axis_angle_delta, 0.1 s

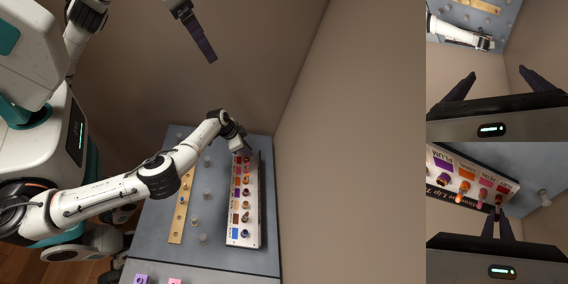R 713 -40 106, 57 -6 -82, 11 99 0, 14. L 533 39 550, 50 0 -87, 0 100 0, 128. Base. Camera 383 -514 858, 21 58 -79, 96 -28 5

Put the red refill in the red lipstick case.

right position: 0.0 0.0 -0.6; rotation: 0.45 0.89 0.04 0.1; gripper: 0.0
left position: 0.0 0.0 0.0
